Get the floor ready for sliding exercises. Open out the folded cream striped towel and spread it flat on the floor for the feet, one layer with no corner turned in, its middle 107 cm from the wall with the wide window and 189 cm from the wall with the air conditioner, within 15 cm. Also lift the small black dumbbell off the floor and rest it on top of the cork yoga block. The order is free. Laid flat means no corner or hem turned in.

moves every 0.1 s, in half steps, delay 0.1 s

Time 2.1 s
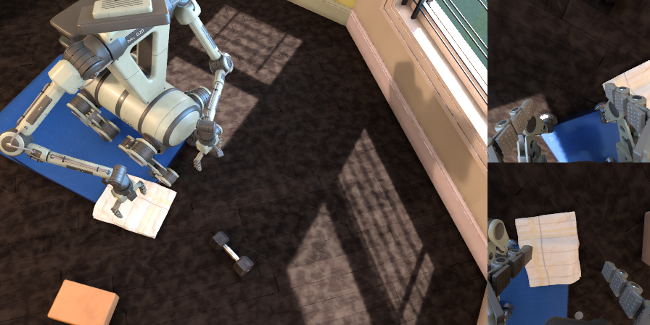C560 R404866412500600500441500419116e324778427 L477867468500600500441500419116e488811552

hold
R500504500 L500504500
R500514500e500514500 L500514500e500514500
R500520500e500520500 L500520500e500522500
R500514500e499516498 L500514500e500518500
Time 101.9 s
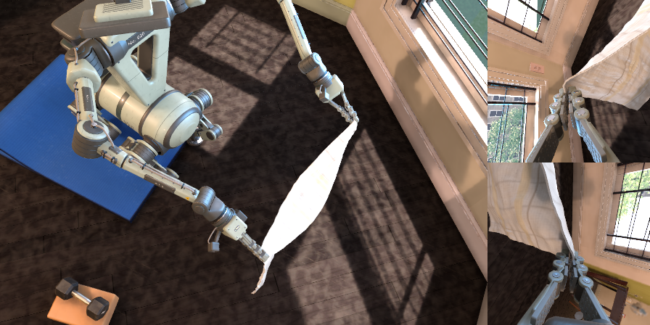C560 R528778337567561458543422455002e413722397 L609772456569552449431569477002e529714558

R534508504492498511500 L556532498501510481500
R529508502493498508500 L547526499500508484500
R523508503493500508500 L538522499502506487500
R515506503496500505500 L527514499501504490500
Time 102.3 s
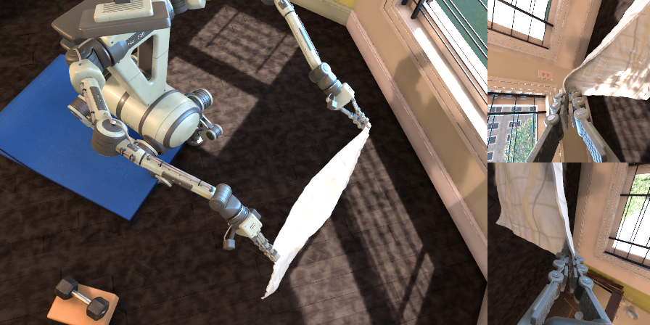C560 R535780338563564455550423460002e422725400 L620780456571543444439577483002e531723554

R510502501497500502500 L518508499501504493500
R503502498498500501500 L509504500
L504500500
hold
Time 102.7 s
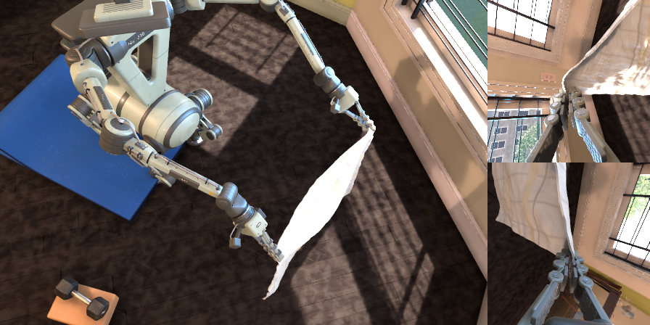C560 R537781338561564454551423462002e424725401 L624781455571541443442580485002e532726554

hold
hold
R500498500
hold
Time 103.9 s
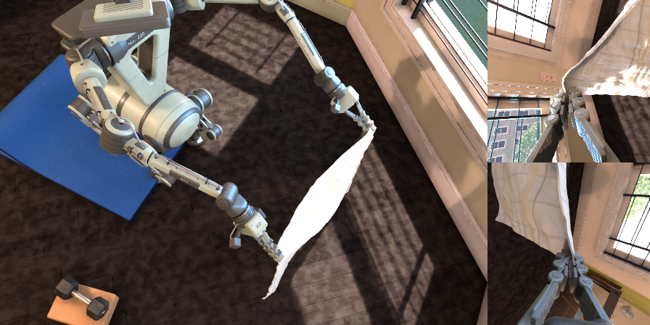C560 R537781338562564454551423462002e424725401 L624781455571541443442580485002e532726554

hold
hold
hold
hold
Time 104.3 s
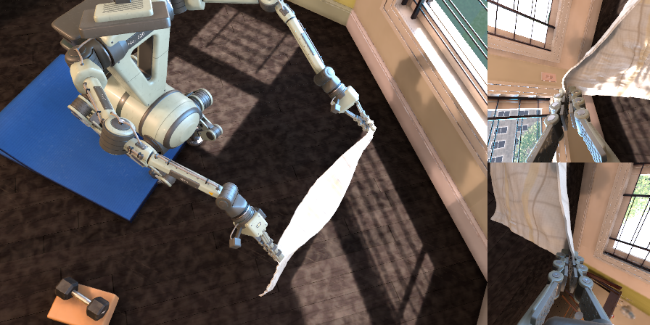C560 R537781338562564454551423462002e424725401 L624781455571541443442580485002e532726554

hold
hold
hold
hold
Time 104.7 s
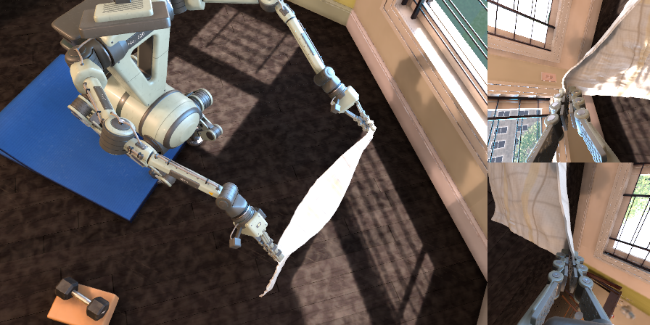C560 R537781338562564454551423462002e424725401 L624781455571541443442580485002e532726554

hold
hold
hold
hold
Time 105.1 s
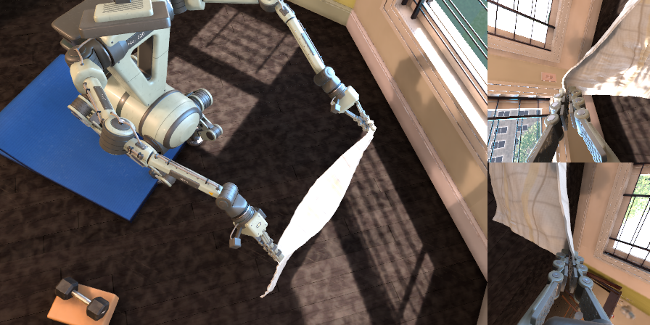C560 R537781338562564454551423462002e424725401 L624781455571541443442580485002e532726554

hold
hold
hold
hold
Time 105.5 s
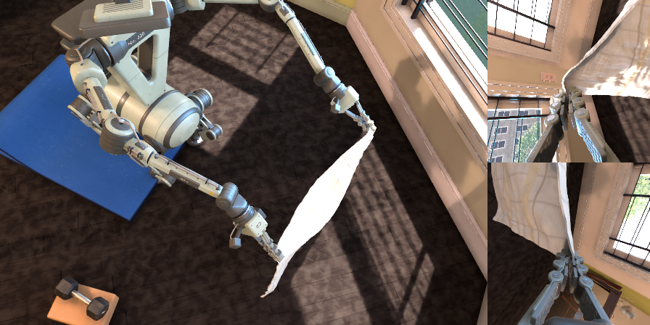C560 R537781338562564454551423462002e424725401 L624781455571541443442580485002e532726554

hold
hold
hold
hold
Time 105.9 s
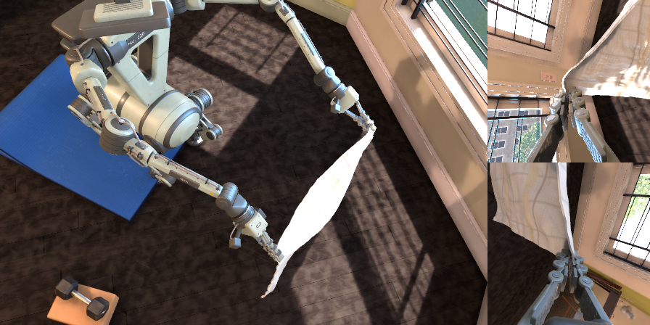C560 R537781338562564454551423462002e424725401 L624781455571541443442580485002e532726554

hold
hold
hold
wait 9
R494510506501498502500 L493508504
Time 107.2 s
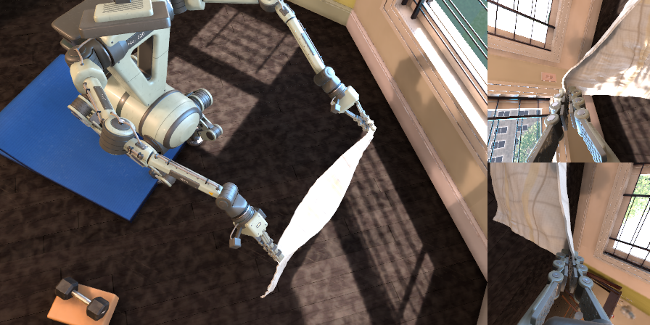C560 R537781338562564454551423462002e424725401 L624781455571541443442580485002e532726554

R484522511 L484522511504500503500
R471538521502500503500 L473540522506500506500
R458552528503500505500e461506479 L462552530508502510500
R451566536505500504500e449520474 L451568539511502512500
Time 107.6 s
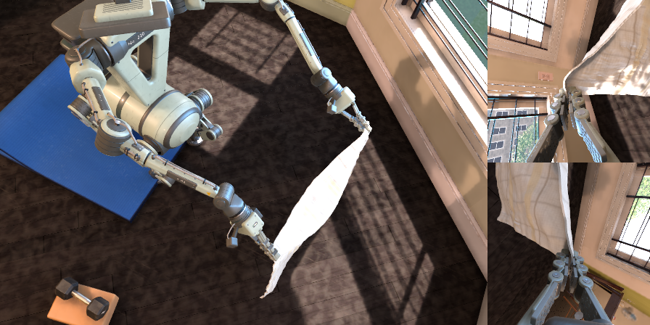C560 R533787342560566455553425461002e418725398 L619788459570545444439578487002e532727559

R443578541506500506500e447524475 L444576543512502514500
R440580545506498506500e450516480 L440582545512502514500
R439580543506498506500 L440584545512502514500
R439580543506500506500 L440582545514502513500
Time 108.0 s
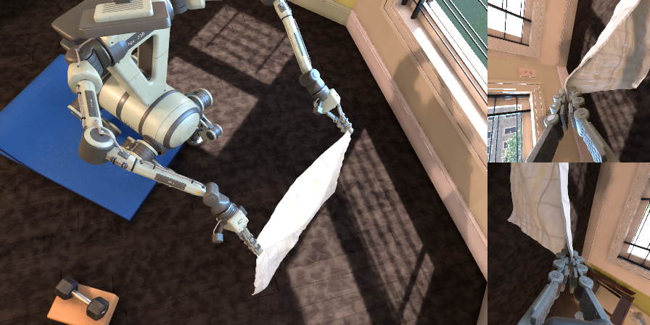C560 R520804351558569458556428459002e407729393 L607805468564556448432573495002e532729567

R439582543506500506500 L440580545514502513500
R442582544506500506500 L439582543513504516500
R442582544507500508500 L440584545513502516500
R440580545505500509500e471526493 L440582545512502514500
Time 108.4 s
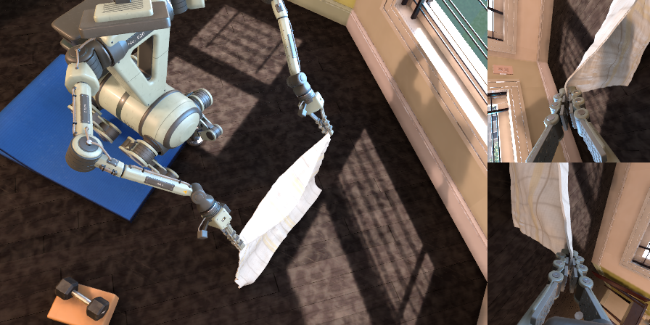C560 R507822360555573460559432456002e399736391 L594822478557567453425566503002e532732571

R439580543504498507500e475530496 L440580545512502514500
R441580542506498506500e473534497 L440582545512502514500
R439582543506500506500e471536498 L440580545514502513500
R440582545506500506500 L440582545515502515500
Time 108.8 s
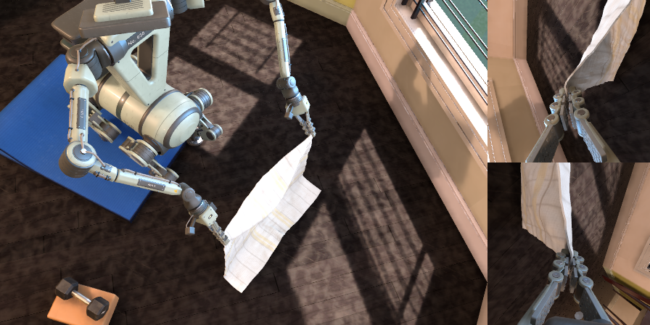C560 R494839370552577463562437454002e392744390 L580840488549577459419558510002e532737574

R440580545506500506500 L440580545513502516500e498532508
R441576542506500506500 L442576544512502514500
R440580545506498506500 L442576544511504512500
R436580545507498508500 L441572542510504513500
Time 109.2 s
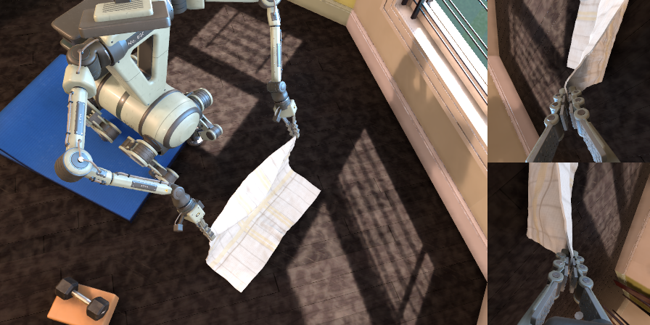C560 R481857379548581466565441452002e387753391 L567858498540585466414548516002e532744575

R437574547507500508500 L442570544510504513500
R437574547507500508500 L438572546510504513500
R437574547507500508500 L437574547510504513500
R435574548507500508500e489534509 L435572548511504512500
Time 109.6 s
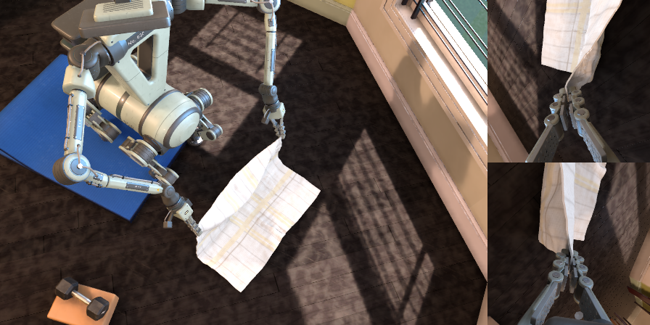C560 R467874390544585470568447449002e383762393 L554874507531591471410538522002e531751576

R433574549507500508500 L435572548511504512500
R435574548507500508500 L435574548510504513500e488550511
R435572548507500508500 L435574548509504511500
R436574549508498510500 L436574549509504511500
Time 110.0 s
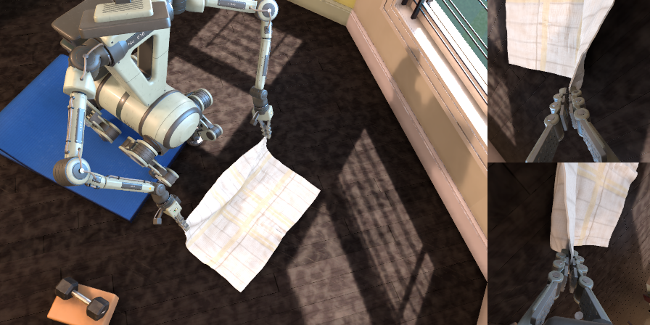C560 R452890400539589474571454447002e380770396 L540890518522595478408528528002e529761577

R436574549508498510500 L435572548510504513500
R435572548507500508500 L435572548510504513500
R434570546507500508500e492542523 L437572547509504511500
R437566547507500508500e495540524 L438566546509504511500
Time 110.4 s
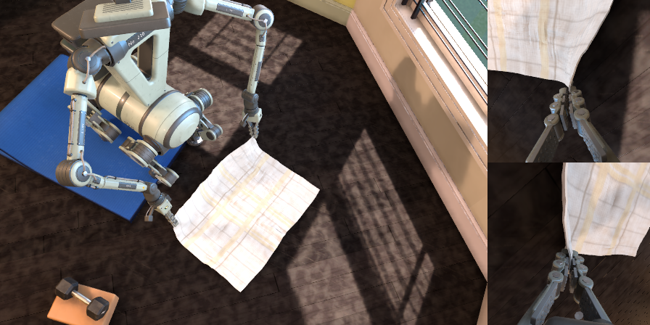C560 R438907411533592479574461445002e378780400 L525907529513598484407517532002e525772576

R440558545506500506500e492538523 L442556544509504509500
R445548540503500505500 L445546542508504507500
R450538537503500505500 L450536537507502508500
R458526531505500504500 L458526531504502507500
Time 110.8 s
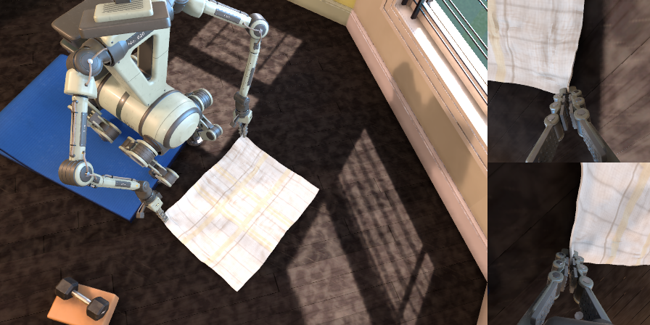C560 R425919420529594483576466444002e375788405 L513918538506599490407509535002e522780575

R464518527 L464518527503502505500
R472512520502500503500 L474512519
R480510513 L483508514501500502500
L490504508
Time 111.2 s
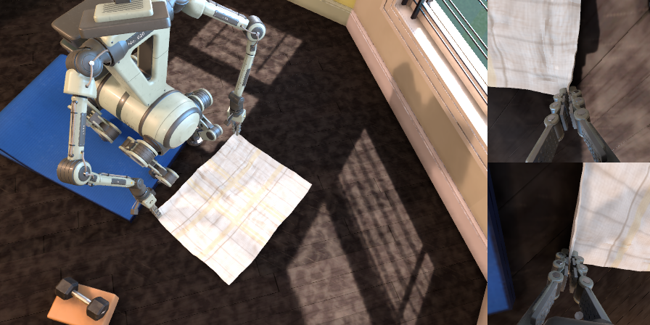C560 R418923426527595484576469443002e372790407 L506922543503600491407506536002e520782577

R497502502
hold
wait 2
R499500498 L500502500
R498502497500500500522 L504504503500500500522
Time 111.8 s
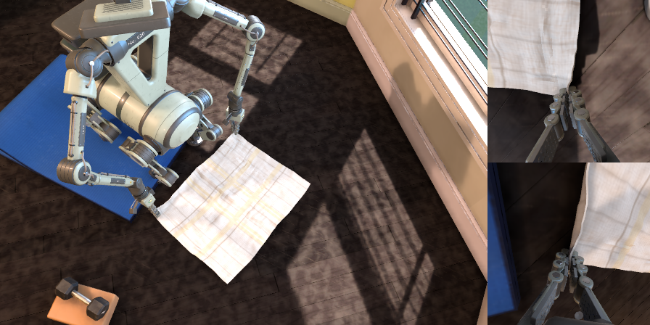C560 R417923426527595485576469443002e372790407 L505923544503600491407505536002e519783577

R497504495 L505504504
R495504496 L503504505
hold
R497500499 L499500503
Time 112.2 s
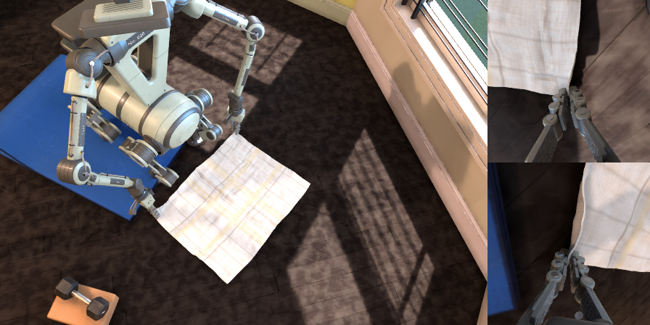C560 R416924425527595485577469443015e372790407 L506924545502600492407505536014e519783577

R495500503 L497500506
R488500507 L492500511
R480496509 L485496515
R477492508 L483490519
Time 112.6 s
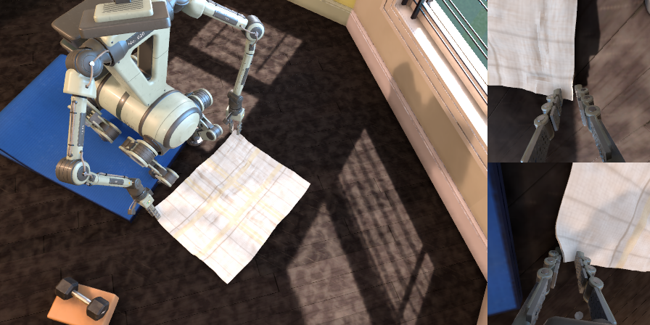C560 R415924426527595485577469443025e370790407 L504923546503600491407505536024e519783580

R481476506e485482490 L487476518
R485458502e483468482 L494460515e506472536
R489442492e475454475 L502442512500496500500e508458548
R487430489500500500540e468444472 L508430514501492502540e510446551
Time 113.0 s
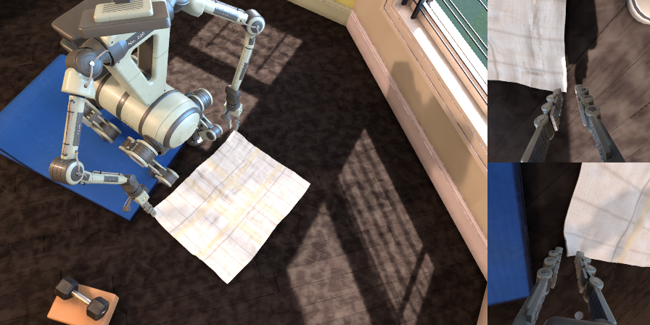C560 R410917427527595484576469443025e365783404 L502916550503600492407506536024e520777588

R488418482500500500540 L514418517499484503540e511434556
R484412475500500500540 L517412523499476503540
R482406471500500500540 L519408526499470503540
R480406472500500500536 L520406528499466503540e476432584
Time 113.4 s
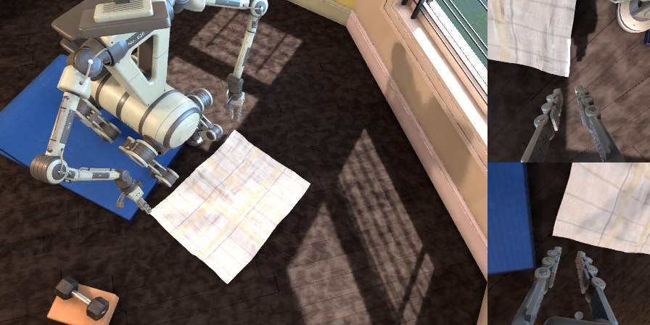C560 R407898423527595484576469443040e355767399 L506898554503600492403505522027e520762602

R482418476 L519416526499468503538e469442579
R486434478 L514434522499474503500e471454559
R490458487 L509460511499484503500e481472536
R496480493 L506480506501492502500
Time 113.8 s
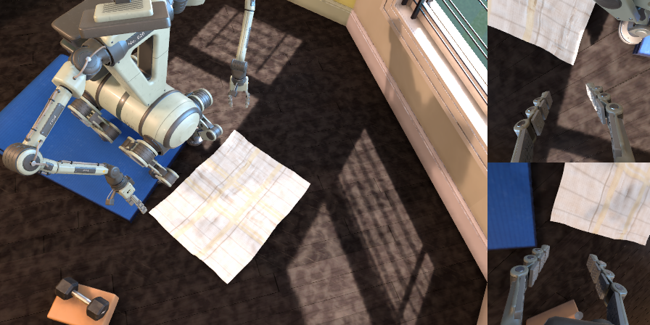C560 R404881418527595484576469443070e345754399 L509881559503600491400503501070e514751616

R498494497 L502494503
hold
R500500500
L500500500
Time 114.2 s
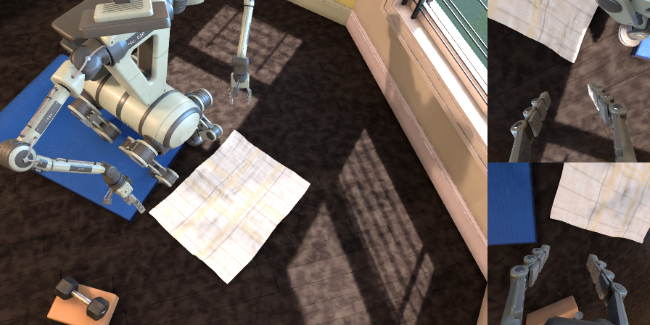C560 R403880417527595484576469443070e344754399 L510880560502600492400502499069e514751616

hold
hold
hold
hold
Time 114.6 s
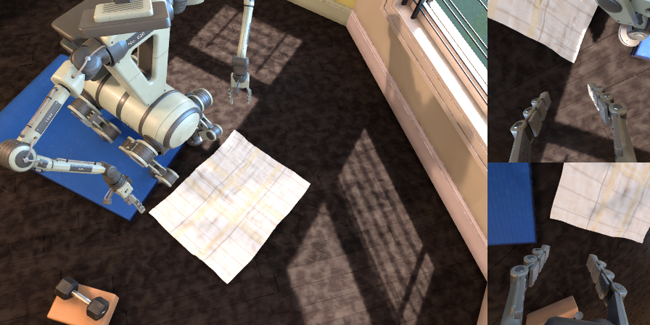C560 R403880417527595484576469443070e344754399 L509880560502600492400502499069e514751616

hold
hold
hold
hold
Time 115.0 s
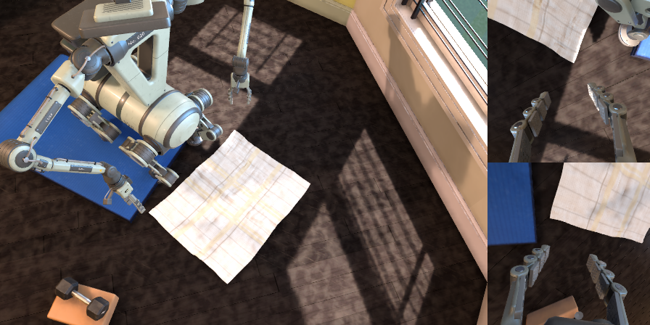C560 R403880417527595484576469443070e344754399 L509880560502600492400502499069e514751616

done
